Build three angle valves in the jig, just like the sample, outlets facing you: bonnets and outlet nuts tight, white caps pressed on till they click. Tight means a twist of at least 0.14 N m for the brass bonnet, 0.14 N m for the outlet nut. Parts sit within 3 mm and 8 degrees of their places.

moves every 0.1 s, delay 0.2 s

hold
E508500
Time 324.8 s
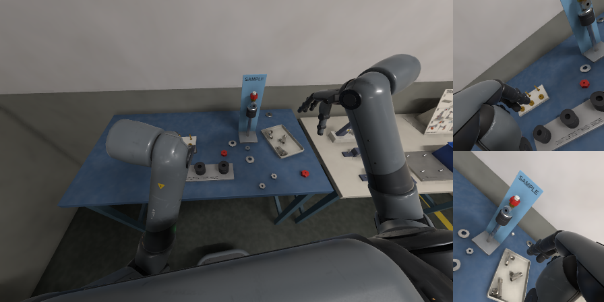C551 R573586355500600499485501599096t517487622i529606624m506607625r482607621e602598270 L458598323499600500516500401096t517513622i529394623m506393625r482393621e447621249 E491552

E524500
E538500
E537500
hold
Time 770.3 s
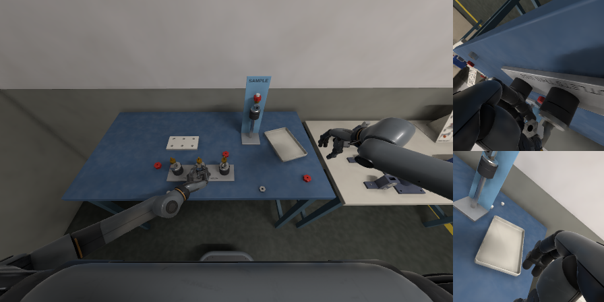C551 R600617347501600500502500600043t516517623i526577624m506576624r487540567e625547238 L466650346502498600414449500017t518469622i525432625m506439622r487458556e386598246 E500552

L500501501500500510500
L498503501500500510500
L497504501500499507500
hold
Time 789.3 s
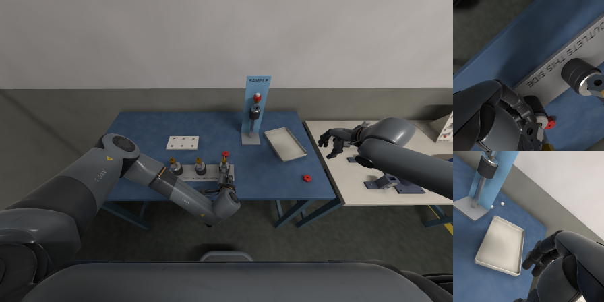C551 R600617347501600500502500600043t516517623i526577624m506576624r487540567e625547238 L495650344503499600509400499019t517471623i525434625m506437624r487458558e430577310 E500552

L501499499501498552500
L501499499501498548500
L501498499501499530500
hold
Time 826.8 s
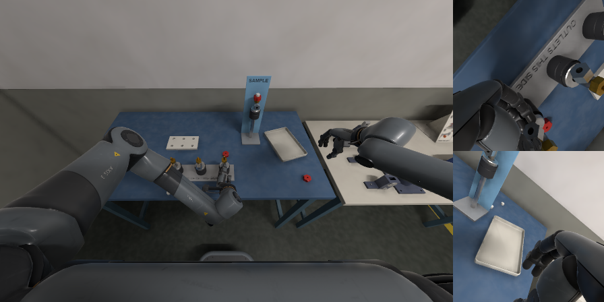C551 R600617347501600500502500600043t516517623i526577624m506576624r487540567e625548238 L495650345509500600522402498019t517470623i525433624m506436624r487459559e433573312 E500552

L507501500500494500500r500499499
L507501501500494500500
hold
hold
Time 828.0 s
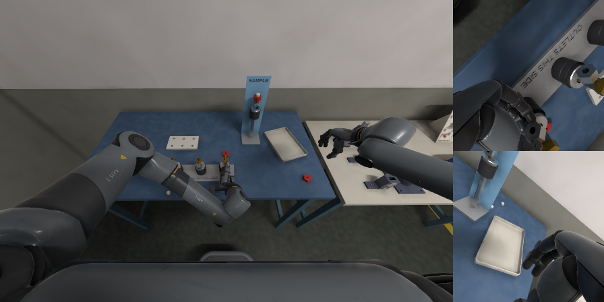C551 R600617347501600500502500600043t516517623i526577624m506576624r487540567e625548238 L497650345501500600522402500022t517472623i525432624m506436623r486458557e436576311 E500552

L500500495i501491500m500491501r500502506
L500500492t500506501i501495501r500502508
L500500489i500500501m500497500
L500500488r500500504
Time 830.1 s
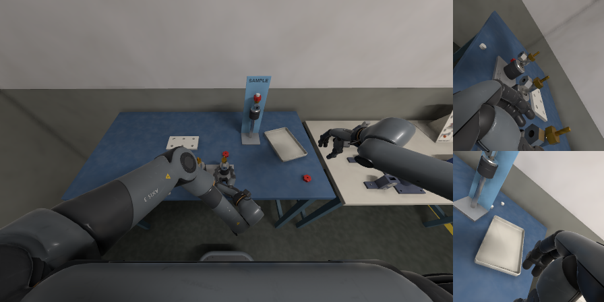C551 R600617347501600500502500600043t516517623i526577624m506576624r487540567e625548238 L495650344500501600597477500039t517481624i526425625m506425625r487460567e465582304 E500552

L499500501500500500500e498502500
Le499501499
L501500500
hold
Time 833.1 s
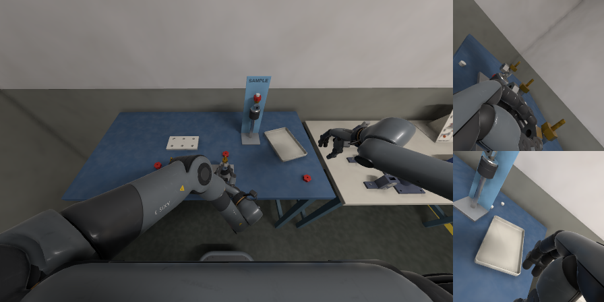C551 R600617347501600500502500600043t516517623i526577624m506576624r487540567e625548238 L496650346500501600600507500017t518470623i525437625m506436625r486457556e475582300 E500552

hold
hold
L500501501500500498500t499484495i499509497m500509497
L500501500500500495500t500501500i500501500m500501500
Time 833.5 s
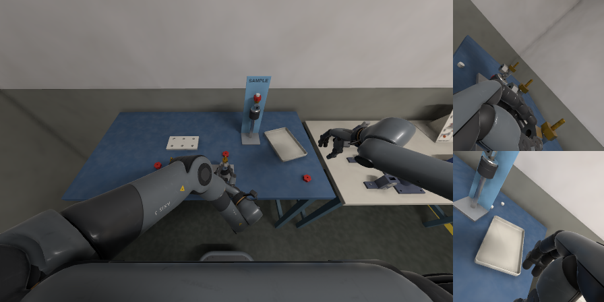C551 R600617347501600500502500600043t516517623i526577624m506576624r487540567e625548238 L496650346500501600600508500017t518470623i525437625m506436625r486457556e475582300 E500552

L499501500500501492500i500499500m500499500e493499505
L499501500500501491500t500501500i500498500m500499500
L499501499500500491500t500501500i500498500m500498500e490500505
L499500498500500490500t500502500i500498500m500498500
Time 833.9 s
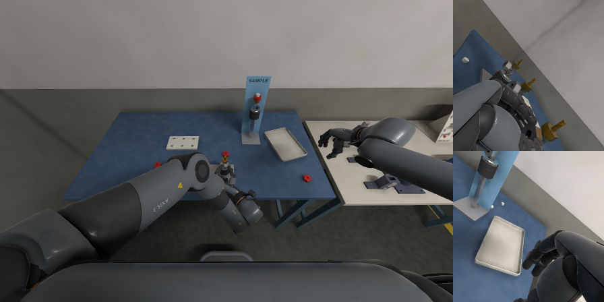C551 R600617347501600500502500600043t516517623i526577624m506576624r487540567e625548238 L496650345500501600600499500021t518472623i525436625m506434625r486457556e474581301 E500552

L499500496500500488500t499508500i501491500m500492499r500501504e484501507
L499500494500500485500t499509500i501489499m500491499r500502506e478504507
L498500492500500478500t499506500m500494499r500503507e473503508
L499500490501500471500i500497500m500498500r500501505
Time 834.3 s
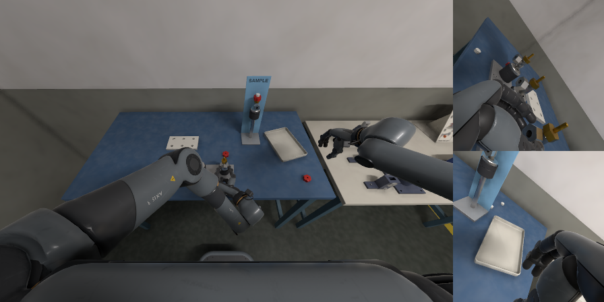C551 R600617347501600500502500600043t516517623i526577624m506576624r487540567e625548238 L496650344500501600598482500031t518477623i526430625m506429625r487458558e468581303 E500552

L499500489501500466500i500501500r500500504
L499500490500500467500
L500499495500500480500i500501500r500500502
L500499498501500493500
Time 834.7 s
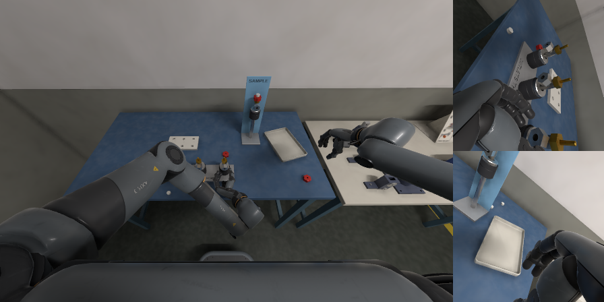C551 R600617347501600500502500600043t516517623i526577624m506576624r487540567e625548238 L495651340500501600580441500040t517481623i526425624m506425624r487460565e457581307 E500552

hold
hold
R501510497500506500500t500497500i500503500m500503500 L498501498500501502500
R503522495500513500500t500494500i501506500m500506500 L496502496500501501500
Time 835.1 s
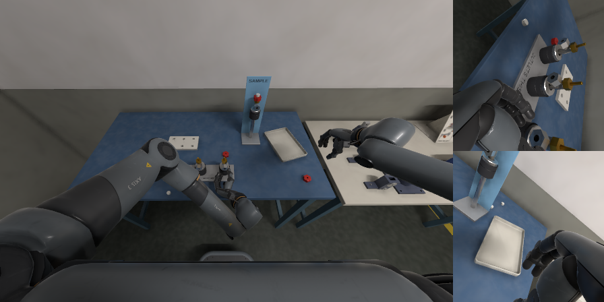C551 R600617347501600500502500600043t516517623i526577624m506576624r487540567e625548238 L495650339500500600573431500040t517481623i526425625m506425624r487460566e452580309 E500552

R504532493500519500500 L503501498500500495500
R505540491500523500500 L511499501500500490500
R506547489500526500500 L505498496500500497500
R507549488501528500500 L495499490500500507500
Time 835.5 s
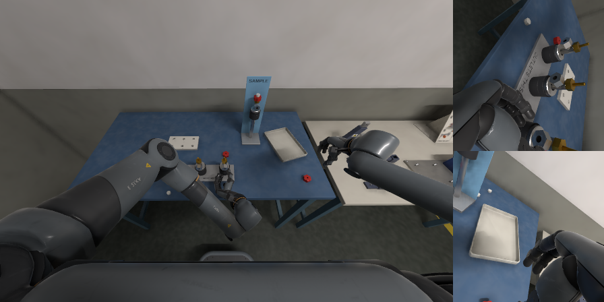C551 R602628345501600500524500597053t516512623i527582624m506582624r487540567e625558237 L496651338501500600570428500040t517481623i526425625m506425624r487460567e452580309 E500552

R505545489501526499500 L494500492500500507500
R503539490500522499500e485536501 L497500497
R502531494500513500500e490522502
R501522497500506500500
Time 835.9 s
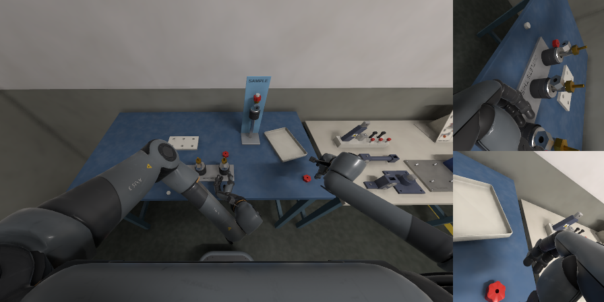C551 R604649340501600500560499580054t516512623i527582624m506582624r487540567e619580235 L495650335501501600573431499040t517481623i526425625m506425624r487460567e452581308 E500552

R501512499
hold
hold
hold
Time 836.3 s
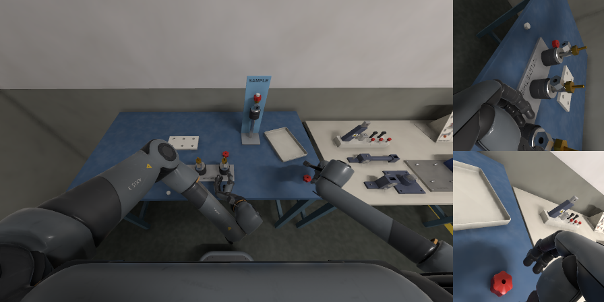C551 R605657338501600500567499574054t516512623i527582624m506582624r487540567e616587235 L495650335501501600573431500040t517481623i526425625m506425624r487460567e452580308 E500552

hold
R497506505500499500500
R494514509500497500500
R492520510500497499500
R493523509500497499500
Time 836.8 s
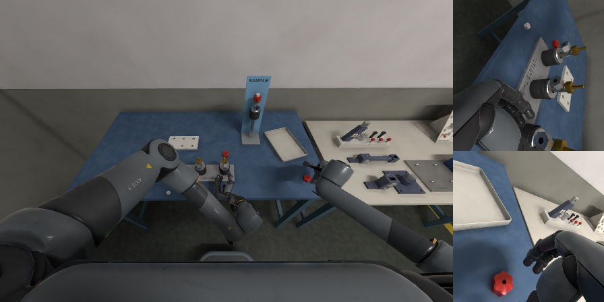C551 R604657339501600500566499575054t516512623i527582624m506582624r487540567e616587236 L495650335501500600573431500040t517481623i526425625m506425624r487460567e452580308 E500552

R495521506
R498515503500499500500
R499508501
hold
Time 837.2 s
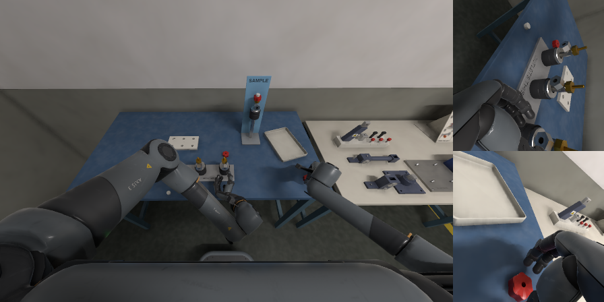C551 R601667343502600500563499578054t516512623i527582624m506582624r487540567e612593240 L495650335501501600573431500040t517481623i526425625m506425624r487460567e452580308 E500552

hold
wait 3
R500499499
hold
hold
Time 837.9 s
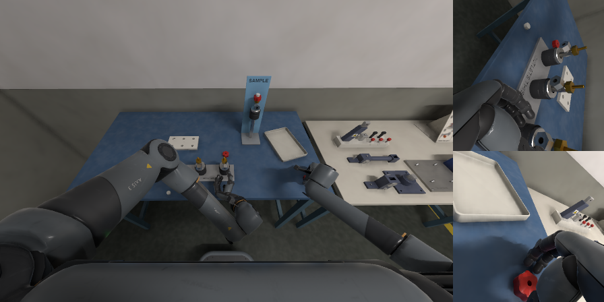C551 R601669343502600500563499578054t516512623i527582624m506582624r487540567e611594240 L495650335501500600573431500040t517481623i526425625m506425624r487460567e452580308 E500552

hold
R500501500t500507500i499494500m500495500
R500502500t500513500i499489500m500489500
R500501500t500513500i499488500m500488500
Rt500511500i499489500m500488500
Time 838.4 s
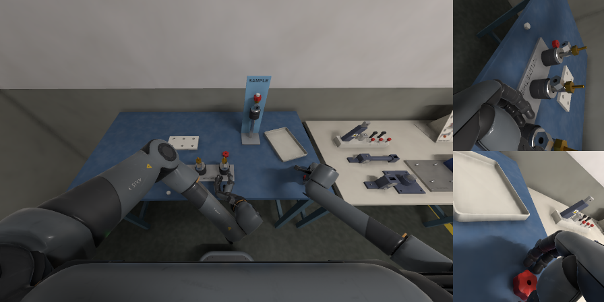C551 R601669343502600500563499578049t516514623i527580624m506580624r487540567e611594240 L495650335501500600573431500040t517481623i526425625m506425624r487460567e452580308 E500552

Rt501501500i500499500m500499500
Rt501506499i500499500m500498499r500500498
Rt502512497i500497499m500496498r500500497
Rt501514497i500494499m500494498
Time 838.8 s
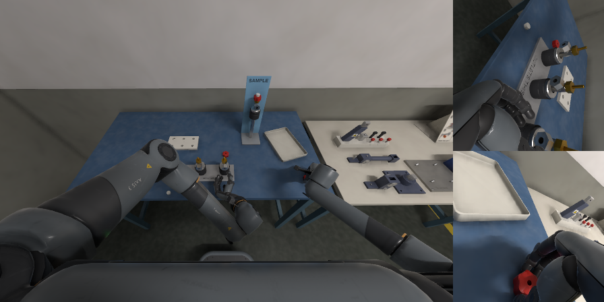C551 R601669343502600500563499578032t517522624i526571625m506571625r487540567e611595240 L495650335501500600573431500040t517481623i526425625m506425624r487460567e452580308 E500552

Rt501515496i499491498m500492497r500500497
Rm500491498r500500497
R500498500t501514497
R500491500r500500497
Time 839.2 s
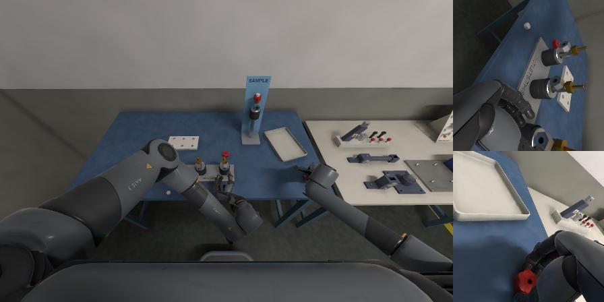C551 R601669343502600500563499578029t517525623i526571624m506570624r487540563e611595240 L495650335501500600573431500040t517481623i526425625m506425624r487460567e452580308 E500552

R498484501500499500500
R488478505500495500500e507490505
R476475510500490500500r500501498
R463474516499485500500
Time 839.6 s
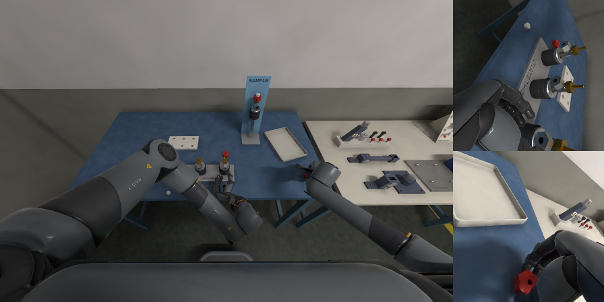C551 R600664343502600500562499579029t517525623i526570624m506570625r487540560e612593240 L495650335501500600573431500040t517481623i526425625m506425624r487460567e452580308 E500552

R453475519499481500500
R449474520500478500500r500501498
R448473519500477500500
R449471517500476501500e498493528
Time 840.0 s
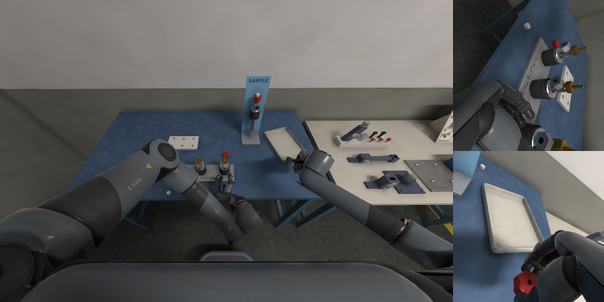C551 R583653351502600500540499591029t517525623i526570624m506570625r487541558e613591246 L495650335501500600573431500040t517481623i526425625m506425624r487460567e452580308 E500552

R449470515499475501500e498490529
R450469514499474501500e496490530
R450468513500474501500e494491531
R449468512500473501500
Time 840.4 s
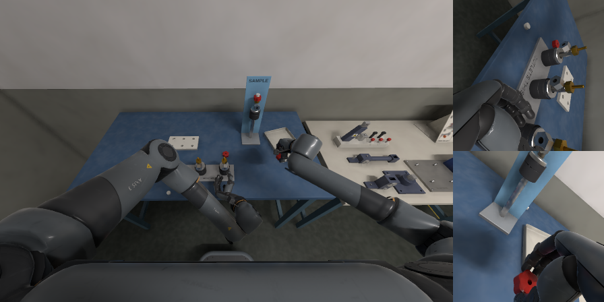C551 R560641359502600499504501600029t517525623i526570624m506570625r487542556e612589259 L495650335501500600573431500040t517481623i526425625m506425624r487460567e452581308 E500552

R449470510499472501500
R448472507499472501500
R446476505500471501500
R444481502500470501500
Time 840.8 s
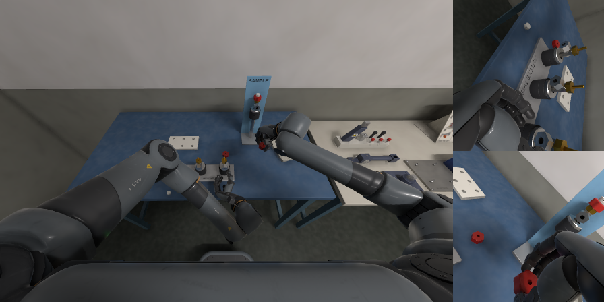C551 R538627364502600499463502593029t517525623i526570624m506570625r487542556e608585273 L495650335501500600573431500040t517481623i526425625m506425624r487460567e452581308 E500552

R443486498500470501500
R442492495500471501500
R442496493499471501500
R442501490499471501500
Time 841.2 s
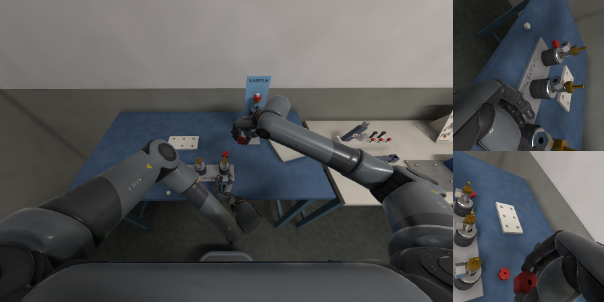C551 R513620364502600499426502567029t517525623i526570624m506570625r487542556e599582288 L495650335501500600573431500040t517481623i526425625m506425624r487460567e452580308 E500552

R442504488500472501500
R442506487500472501500
R444507487500473501500
R452510488500477501500
